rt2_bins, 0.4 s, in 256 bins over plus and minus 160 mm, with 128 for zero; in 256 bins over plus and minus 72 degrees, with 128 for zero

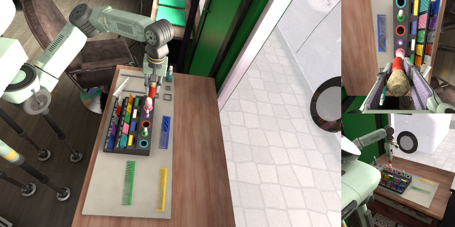R 680 89 217, 0 0 -100, -100 -1 0, 26. Base. Camera 683 -438 798, 11 57 -81, 99 4 16

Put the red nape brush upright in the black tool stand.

0 124 66 95 128 128 128 211 128 128 128
